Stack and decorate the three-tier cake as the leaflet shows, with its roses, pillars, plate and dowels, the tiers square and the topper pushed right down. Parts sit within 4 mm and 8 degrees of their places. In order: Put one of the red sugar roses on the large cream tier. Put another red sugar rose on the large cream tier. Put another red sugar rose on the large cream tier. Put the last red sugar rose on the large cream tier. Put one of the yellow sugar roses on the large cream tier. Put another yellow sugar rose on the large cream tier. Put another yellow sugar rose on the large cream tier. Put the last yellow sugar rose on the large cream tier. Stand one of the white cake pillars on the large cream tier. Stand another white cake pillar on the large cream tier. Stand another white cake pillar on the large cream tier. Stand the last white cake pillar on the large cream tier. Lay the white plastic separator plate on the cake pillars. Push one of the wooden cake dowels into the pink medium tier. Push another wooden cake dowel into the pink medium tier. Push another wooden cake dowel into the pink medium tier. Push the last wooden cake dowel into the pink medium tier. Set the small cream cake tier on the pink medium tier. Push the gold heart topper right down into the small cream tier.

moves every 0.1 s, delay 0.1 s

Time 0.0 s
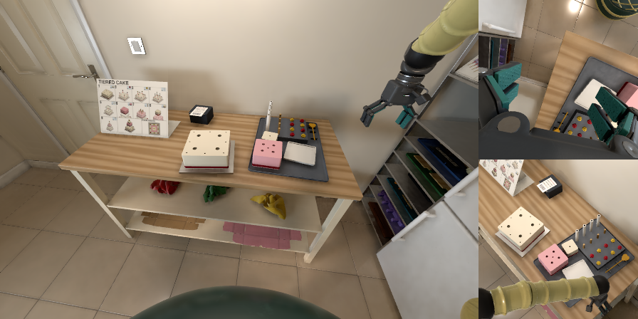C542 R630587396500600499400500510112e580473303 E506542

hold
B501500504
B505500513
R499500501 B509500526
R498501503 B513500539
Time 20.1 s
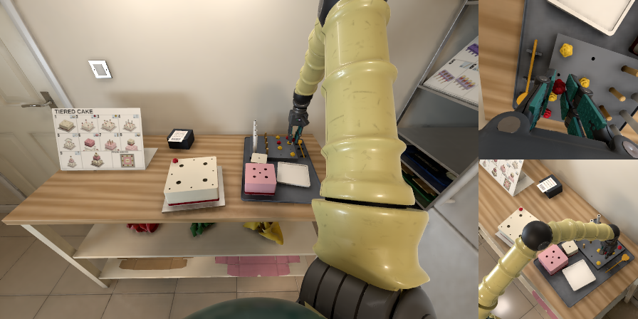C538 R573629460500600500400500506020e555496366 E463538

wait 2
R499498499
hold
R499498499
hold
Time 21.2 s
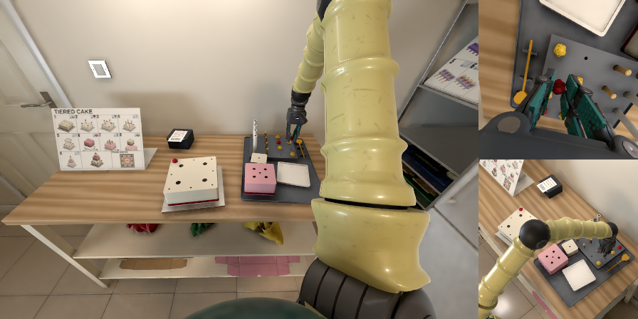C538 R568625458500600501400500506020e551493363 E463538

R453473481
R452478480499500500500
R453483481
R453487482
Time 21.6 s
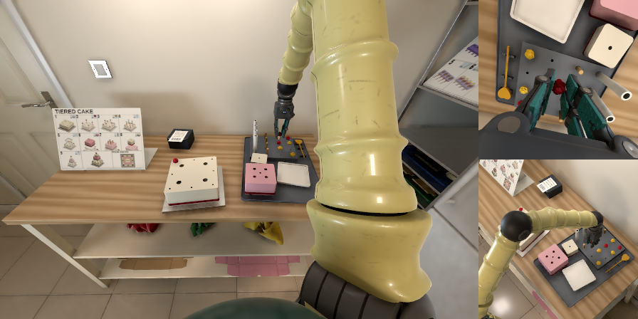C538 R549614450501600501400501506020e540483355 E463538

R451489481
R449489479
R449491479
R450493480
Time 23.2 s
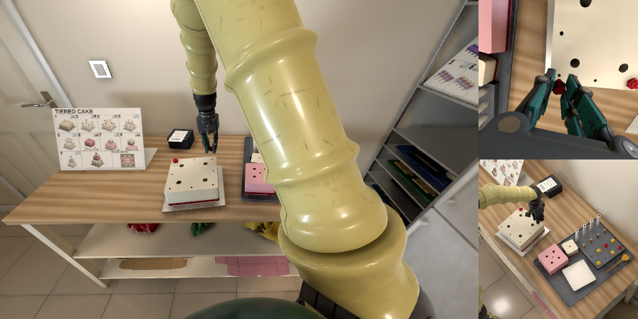C538 R470616418501600500400501506020e492479331 E463538

hold
hold
hold
hold
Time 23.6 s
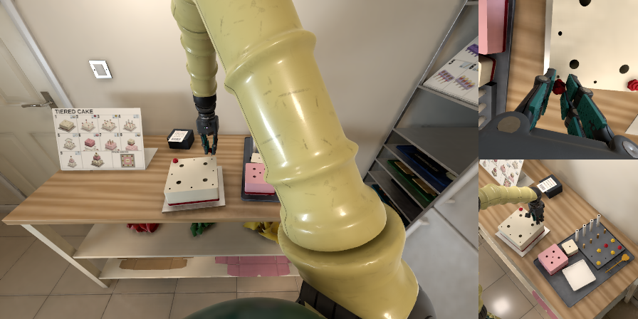C538 R470617418500600500400500506020e492479331 E463538

R500500500
R500500501
hold
R500500500
hold
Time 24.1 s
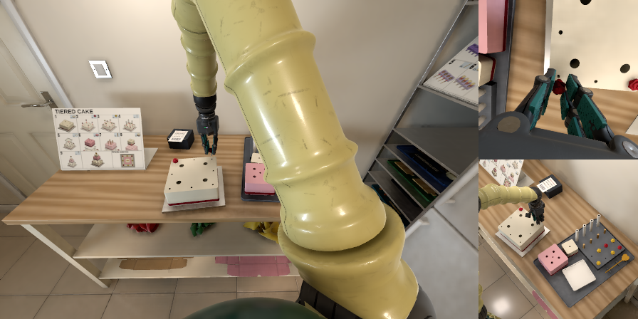C538 R470617418500600500400500506020e492479332 E463538

hold
R500506499
R500512499
R500514499
R500514499
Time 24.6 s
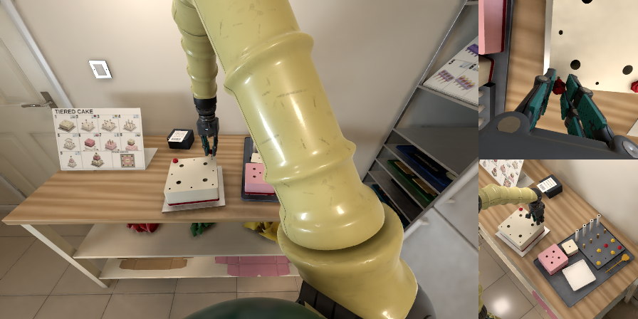C538 R470620418500600500400500506020e491480333 E463538

R500514500
R500514500500500500517
R500510500
Re496503500
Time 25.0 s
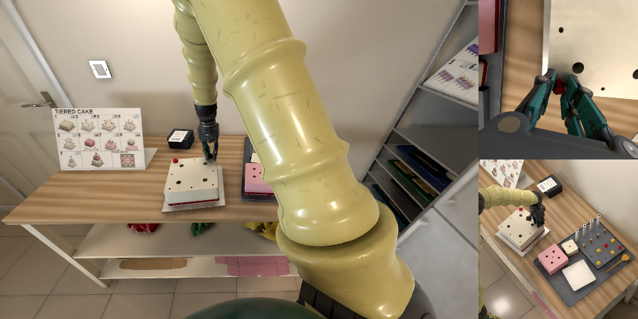C538 R470626418500600500400500506020e490483336 E463538

hold
R500499499
hold
hold
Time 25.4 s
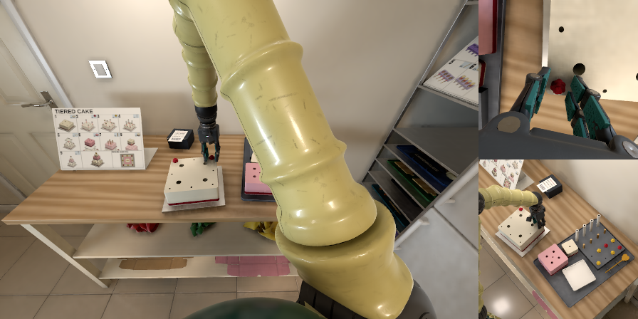C538 R470627418500600500400500506037e490483336 E463538

hold
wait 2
R501488500
R503475502
R512467507
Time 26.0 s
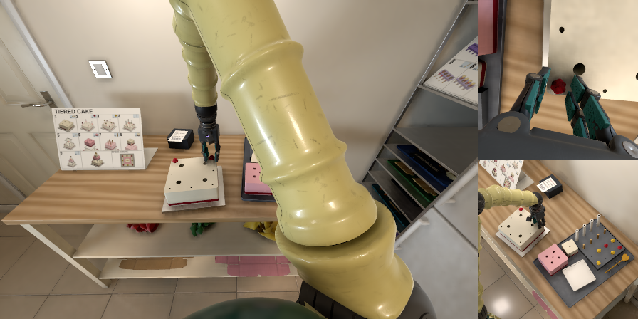C538 R470625418500600500400500506037e490482335 E463538

R522467514
R533473521
R539479525
R543485526
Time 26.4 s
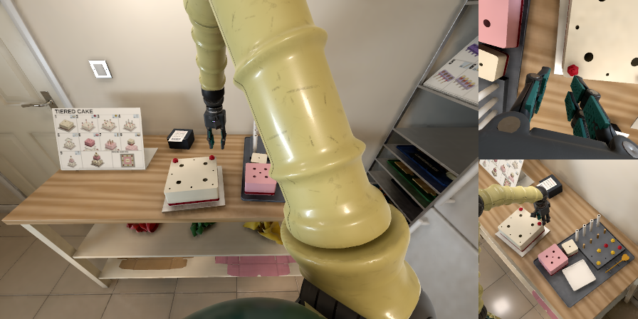C538 R479612424500600500400500506037e498477333 E463538

R543489527
R544493528
R545495528
R544498528
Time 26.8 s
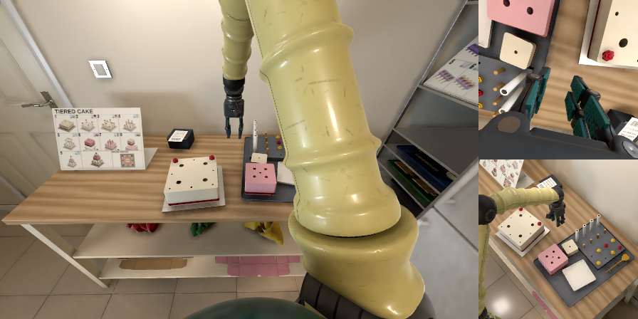C538 R499606436500600500400500506037e510477340 E463538

R545501528
R544504528
R544506528
R544508527
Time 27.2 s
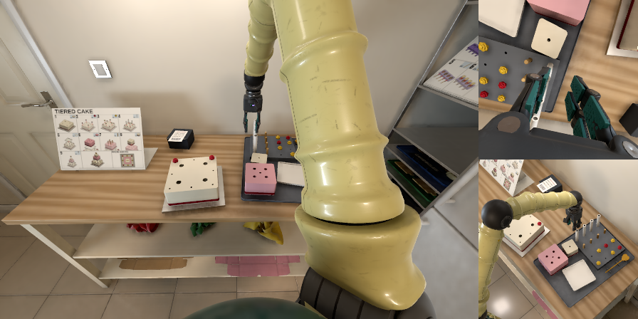C538 R518606449500600499400500506037e523481350 E463538

R544510526
R543513526
R542516526e520521523
R540521526
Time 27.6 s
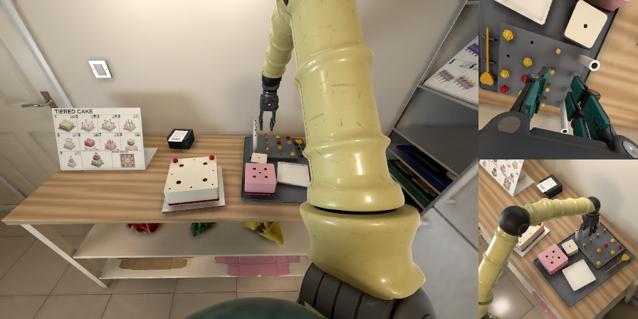C538 R538611461500600499400500506037e534489360 E463538

R537527523
R532533519
R526537515
R515534509
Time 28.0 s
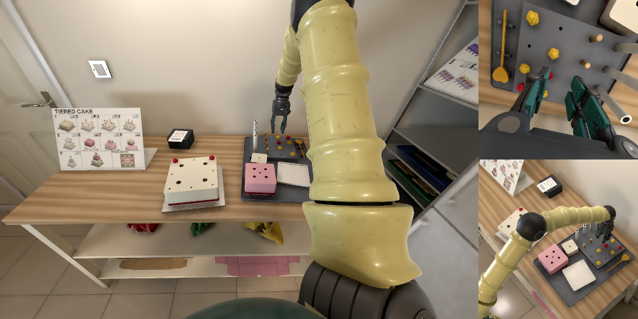C538 R554623471500600499400500506037e543501371 E463538

R505526503
R500512500
hold
R498498499
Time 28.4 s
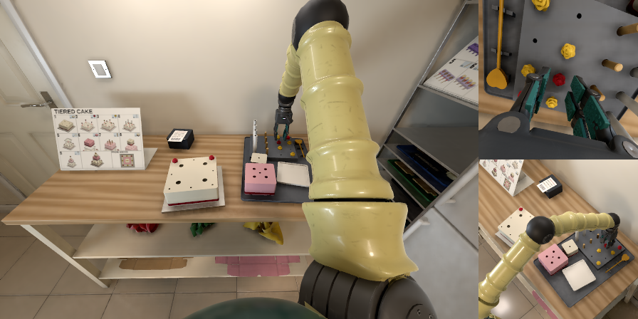C538 R559635474500600499400500506037e546508376 E463538

hold
hold
hold
hold
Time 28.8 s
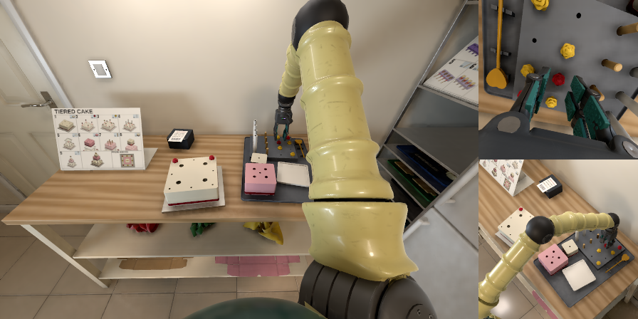C538 R559635474500600500400500506037e546508376 E463538

R498498499
hold
R499499499
hold
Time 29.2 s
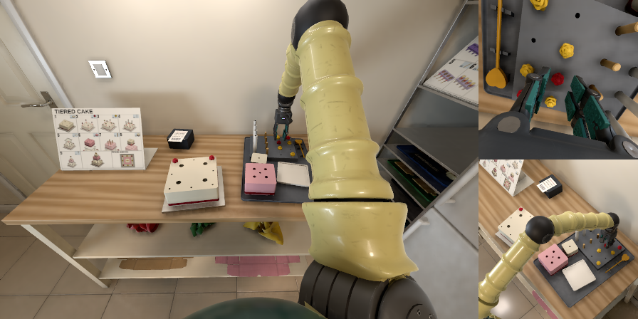C538 R558634474500600500400500506037e546508376 E463538

R500499499
R500504499
R501513499
R501518499
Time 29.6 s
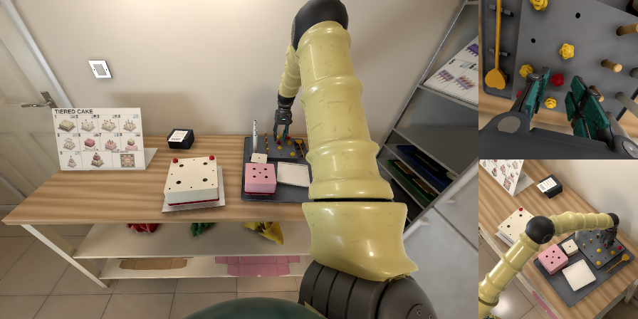C538 R558636474500600500400500506037e546508376 E463538

R501517500
R500511499
R499504499
hold
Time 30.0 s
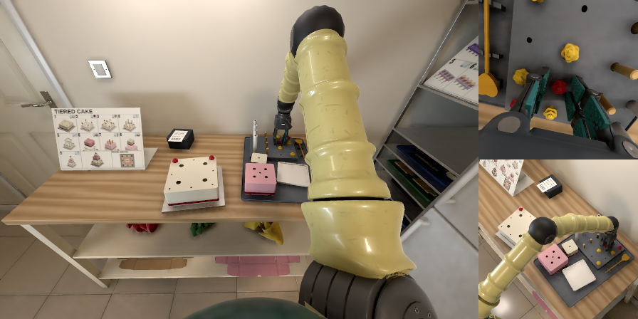C538 R559642474500600500400500506037e546512378 E463538

hold
R500499500500500500476
hold
hold
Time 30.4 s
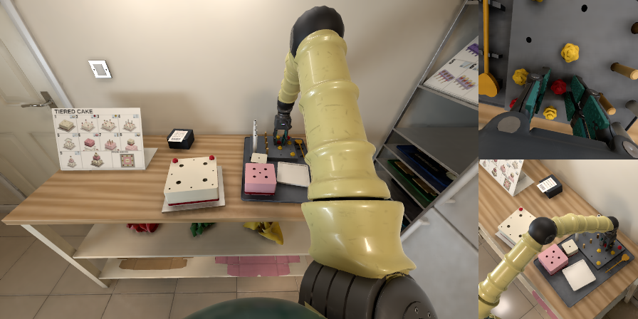C538 R559642474500600500400500506029e546512379 E463538

hold
hold
hold
R499492499500500500490
R499480499
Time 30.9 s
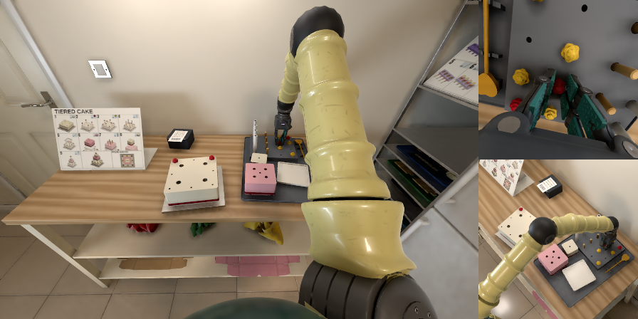C538 R559642474500600500400500506020e546512379 E463538

R499470499
R500467499
R500475499
R500488500
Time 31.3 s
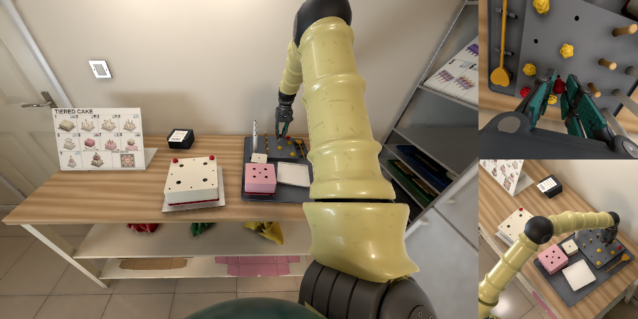C538 R559630474500600500400500506020e546506375 E463538

hold
hold
R499499499
R496494495
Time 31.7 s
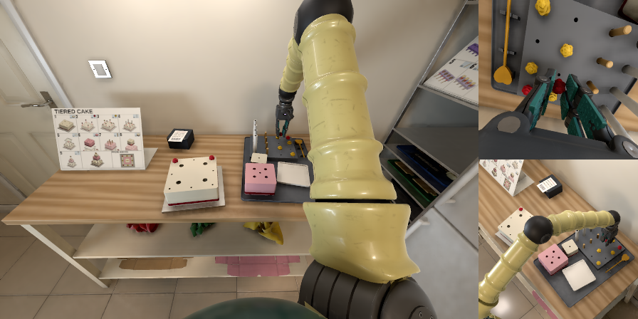C538 R559629474500600499400500506020e546505374 E463538

R490487489
R483480480
R476474471
R471473466
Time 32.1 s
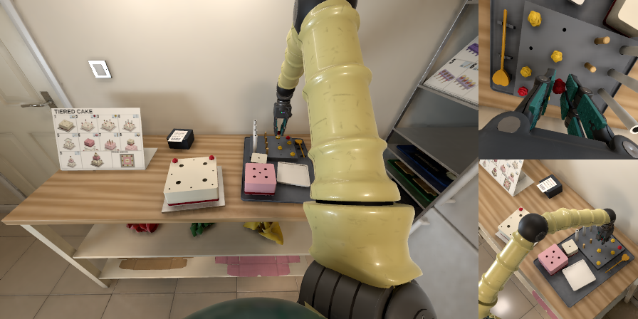C538 R553623468500600500400500506020e544499369 E463538

R469476464
R468480463
R467483462
R466485461
